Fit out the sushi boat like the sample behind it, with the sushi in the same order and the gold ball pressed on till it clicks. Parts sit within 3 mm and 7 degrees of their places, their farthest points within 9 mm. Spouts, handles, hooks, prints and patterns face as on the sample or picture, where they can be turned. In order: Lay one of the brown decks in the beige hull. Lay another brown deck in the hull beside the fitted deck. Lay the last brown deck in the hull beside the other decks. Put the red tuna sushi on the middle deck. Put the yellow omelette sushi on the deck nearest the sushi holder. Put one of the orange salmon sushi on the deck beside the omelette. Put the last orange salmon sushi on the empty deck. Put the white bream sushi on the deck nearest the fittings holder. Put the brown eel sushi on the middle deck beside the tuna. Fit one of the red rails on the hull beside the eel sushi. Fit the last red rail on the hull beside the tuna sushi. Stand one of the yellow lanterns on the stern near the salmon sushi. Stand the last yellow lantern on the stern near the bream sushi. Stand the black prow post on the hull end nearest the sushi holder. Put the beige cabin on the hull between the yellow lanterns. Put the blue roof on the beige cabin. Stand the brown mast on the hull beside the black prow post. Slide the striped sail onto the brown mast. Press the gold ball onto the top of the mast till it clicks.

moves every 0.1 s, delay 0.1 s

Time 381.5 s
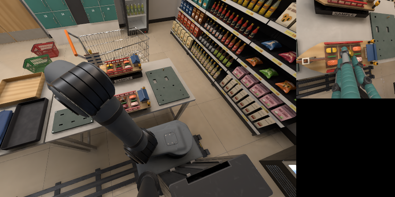C558 R426631349512583555542446573027e463545282

R451494483505487488500
R454496484504488489500
R465506488503491493500
R478516493502495497500
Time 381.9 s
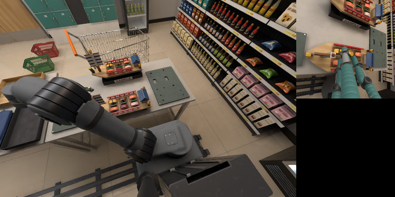C558 R406631342515577562518436575027e449554280

R490512498
R498504499
R501500500
hold
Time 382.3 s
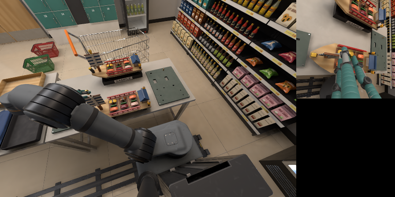C558 R404633341514577563518436575027e446556280

hold
hold
hold
hold
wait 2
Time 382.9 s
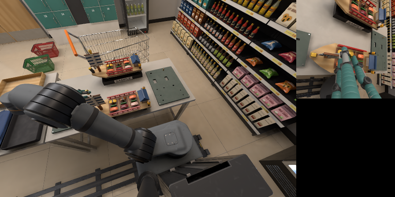C558 R404633341514577562518436575027e446556280

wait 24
R500501499
R502503498
R503504498500501500500e500502496
R502504498
R501504498
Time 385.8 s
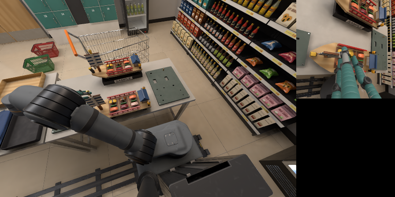C558 R405635341515577562519436575027e446556279

R501505499
R500506500
R500506500
R500505500
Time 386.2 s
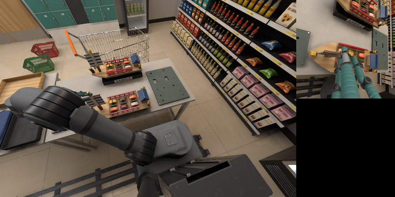C558 R405637340515577562519436574027e445557279

R500505499
R501506499
R501506500
R501506500499500500500
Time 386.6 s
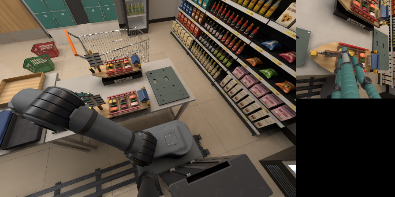C558 R405639340515576563518435574027e445558279

R500508500
R500510500
R500513500
R500501501
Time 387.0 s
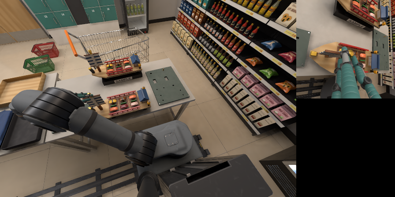C558 R404640340514575564519434573028e444558278

hold
R499501503499500500500
hold
hold
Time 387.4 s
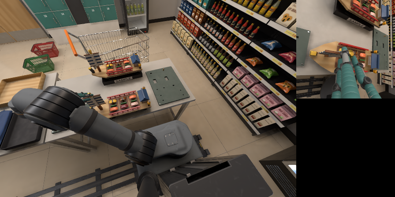C558 R405639340515577563518436574027e444558279

hold
hold
hold
hold
hold
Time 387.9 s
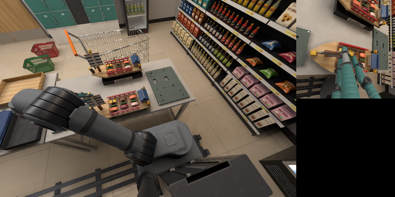C558 R405639340515577563518436574027e444558279

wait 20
R500501500499500501512
hold
hold
R499499500500500500500
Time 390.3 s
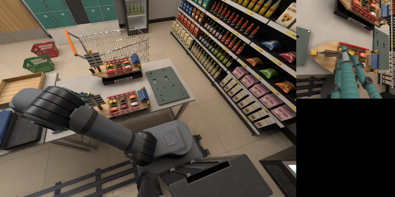C558 R405640340515577562518436575039e445557279

hold
R500500500
R500498498
R498490492
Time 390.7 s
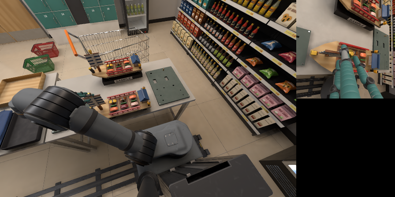C558 R405639339515577562518436575039e445557278

R497481486
R497473484
R497470486500500500531
R497472489
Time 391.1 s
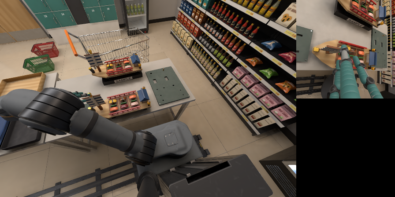C558 R404627333514577562518437575043e448554275

R498478492
R499488496
hold
R500500501
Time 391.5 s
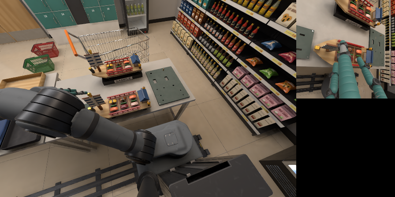C558 R403622331514577562518437575070e449553274

hold
hold
hold
hold
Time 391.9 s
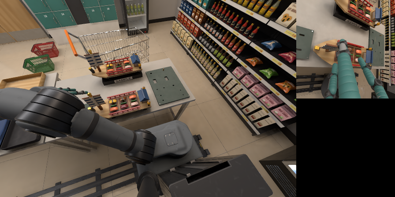C558 R403622331515577562518436575070e449553274

hold
hold
hold
hold
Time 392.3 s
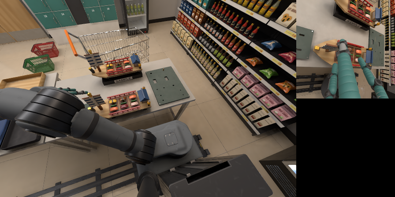C558 R403622331515577562518436575070e449553274

done
